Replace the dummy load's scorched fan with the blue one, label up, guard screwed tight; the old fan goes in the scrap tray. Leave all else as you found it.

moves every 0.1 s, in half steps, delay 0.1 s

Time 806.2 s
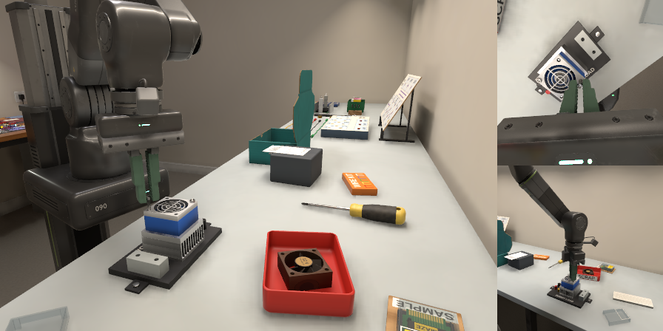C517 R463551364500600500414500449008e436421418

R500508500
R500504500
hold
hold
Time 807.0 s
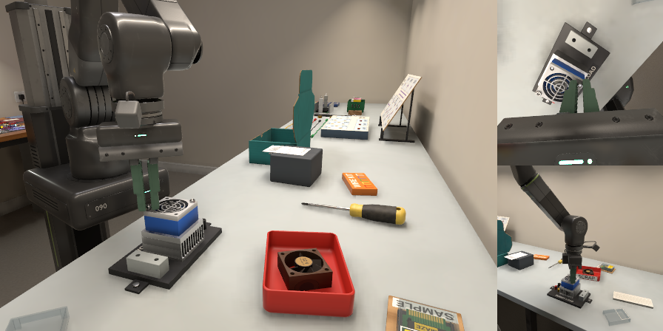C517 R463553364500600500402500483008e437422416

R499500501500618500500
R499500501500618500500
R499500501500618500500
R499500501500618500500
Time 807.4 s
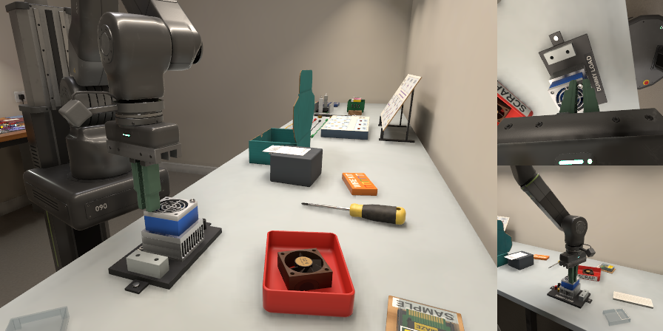C517 R463553364500600500425500566008e437422416

R499500501500618500500
R497500503500618500500
R497500503500618500500
R497500503500618500500
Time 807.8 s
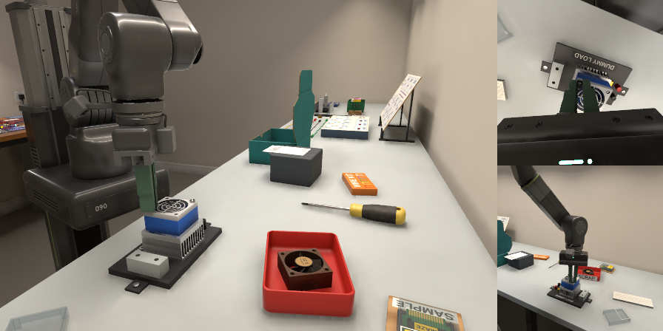C517 R463553364500600500505500600008e437422416

R497500503501618499500
R497500503501616499500
R499500504501616501500
R499500504501618501500
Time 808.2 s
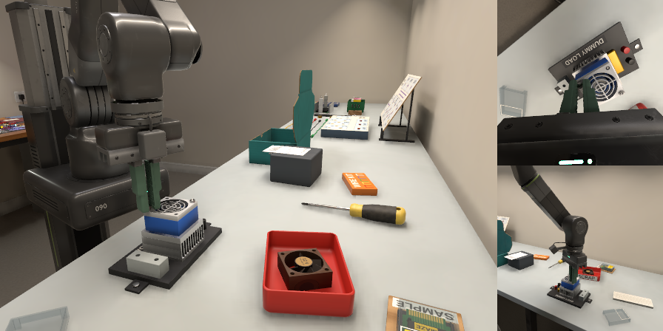C517 R463553364500600500581500559008e437422416

R499500504501618499500
R499500504500618500500
R499500504500618500500
R499500504500618500500
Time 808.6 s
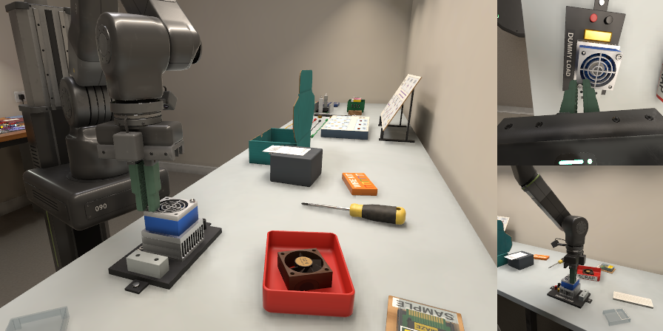C517 R463554364500600500596500473008e437422416

R500500503501618499500
R500500503500618500500
R500500503500618500500
R500500503499618499500
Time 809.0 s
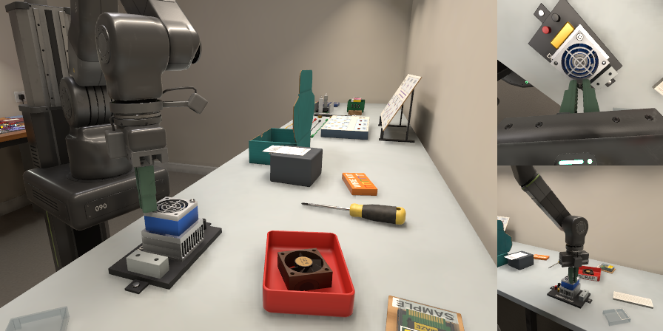C517 R462554364500600500539500408008e437422416

R500500503499618499500
R500500503500610500510
R501498501500574500506
R500498500500532500500
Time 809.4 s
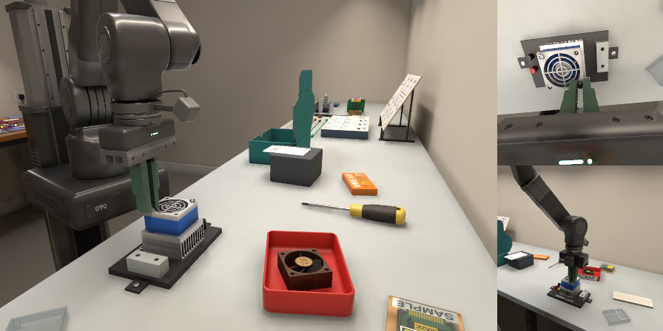C517 R462554364500600500454500411008e437422416

R500498500500504500500
R499500501500484500500
R499500501500444500500
R499498501500404500500
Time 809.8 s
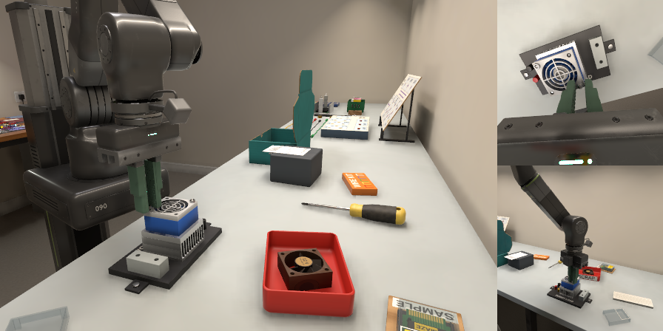C517 R463554364500600500447500415014e437422416

R500498500500386500500
R499498501500384500500
R499500501501384499500
R499500501501384499500
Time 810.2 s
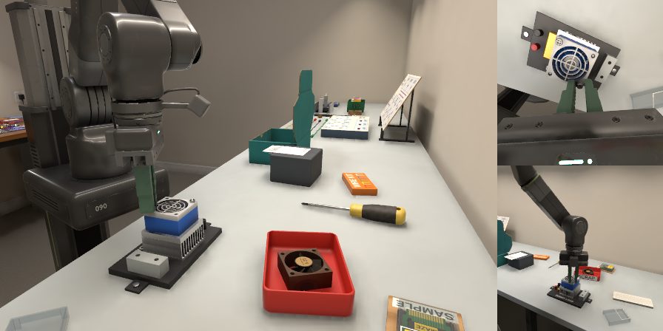C517 R463553364500600500523500403014e437422416

R499500501500382500500
R500498503500382500500
R500498503500384500500
R500498500500384500500
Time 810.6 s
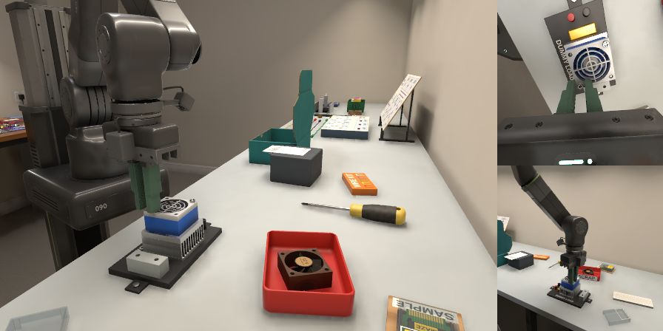C517 R463554364500600501590500457014e437422416

R499500501500384500500
R499500501500384500500
R499498501500382500500
R499498501500382500500
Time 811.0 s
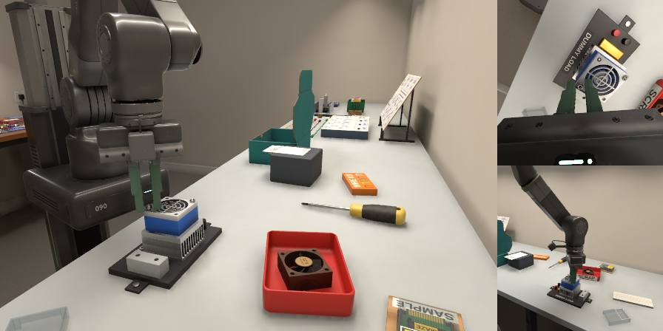C517 R463554364500600500591500542014e437422416

R499500501500384500500
R499500501500384500500
R500498500500384500500
R500498500500384500500
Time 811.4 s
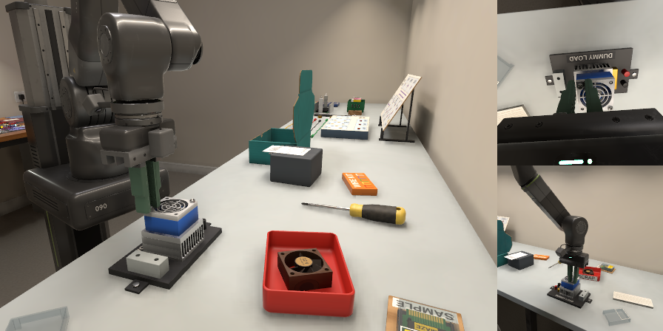C517 R463554364499600500524500597014e437422416

R499498501500384500500
R499500501500382500500
R499500501500382500500
R499498501500384500500
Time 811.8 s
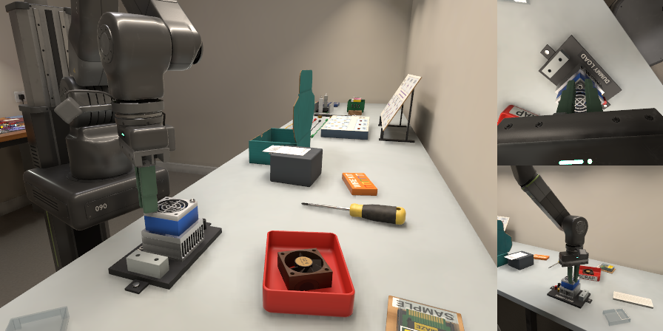C517 R463554364499600500440500580014e437422416

R499498501500384500500
R499500501500384500500
R499500501500384500500
R499498501500390500486
